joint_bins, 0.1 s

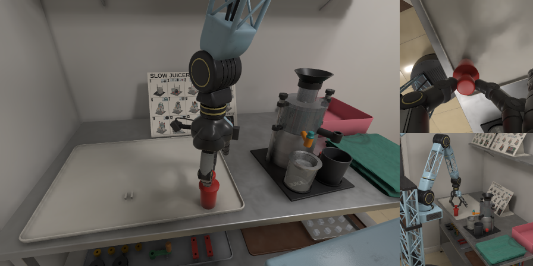R joints -22 25 2 134 -2 22 55, 475 187 126, -1 0 -100, 87 -50 -1, 27, tips 0 -27 175, 30 112 168, 0 23 177, -30 110 169. Torso joints 581. Camera 83 333 500, 83 -24 -51, -28 -96 1

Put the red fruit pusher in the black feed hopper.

128 125 128 128 128 131 128 19 128 128 128 128 128 128 128 128 128 128 127 128 128
